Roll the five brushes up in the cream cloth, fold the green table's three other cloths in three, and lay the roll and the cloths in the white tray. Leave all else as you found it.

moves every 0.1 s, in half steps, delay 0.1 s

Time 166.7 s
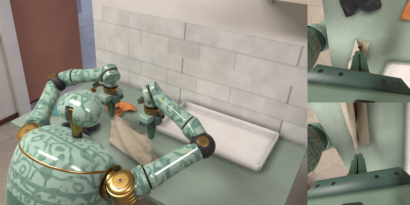C530 R502701525499600500567501574001e547672473 L457701566499600500567500574002e391668588

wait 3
R500498500 L500498500
R507498508499500502500 L507498508497500500500
R516498519498500503500 L516498519496500502500
R526500529495498504500 L526500529495498504500
R532500534494498505500 L532500534494498505500
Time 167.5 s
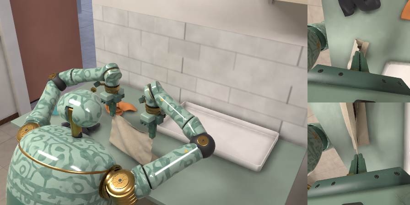C530 R504701527498600499567502574001e547672474 L459701568498600498567502574002e392667587

R532504537494500505500 L532504537492500504500
R532510537492500507500 L531510536492500504500
R529518534492500507500 L529518534492500507500
R529524532492500507500 L529524532494500508500
R528530529492500507500 L527528530492500507500
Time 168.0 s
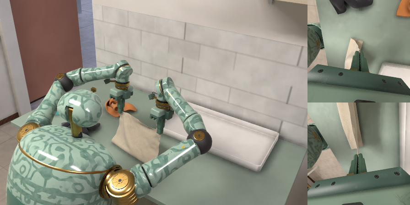C530 R513703537492599491566512574001e544671478 L467704578492599490566512574002e401667585

R526532529492500507500 L527532530492500507500
R524532528492500507500 L524536528492500507500
R525536526494500505500 L524538525494500505500
R522540524495500506500 L522538524495500506500
R519542522495500506500 L520542520495500506500
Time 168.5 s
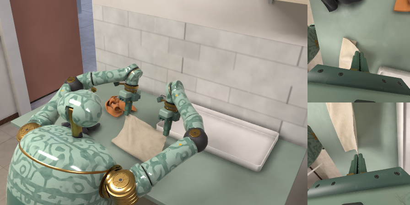C530 R520713545485597483565522573001e542675484 L475713586486597483565522572002e412671582

R517546518494500505500 L517544518494500505500
R512544517494500505500 L514546515494500505500
R509536512 L510536510
R505524506499500502500 L505524506499500502500
R502510501 L502510504499500502500
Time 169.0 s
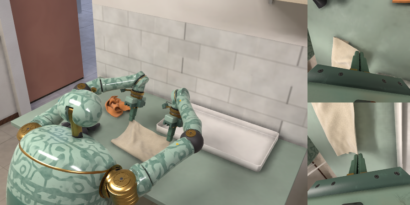C530 R525725550480595478564530571001e540681490 L479725591480595477564530571002e421677579

hold
hold
hold
hold
hold
R503506502 L503506502501500498500
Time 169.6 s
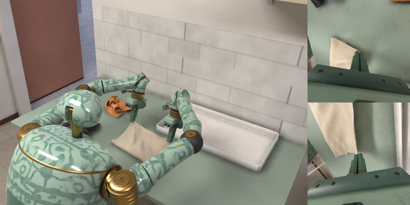C530 R525726551480595478564530571001e540682491 L480726592480595477564531571002e423678578

R508516506501502498500 L507516508
R512526511 L510526510504500498500
R513532512502500497500 L510532513
R512534511504500495500 L510534513504500498500
R510534510 L512534511505500496500
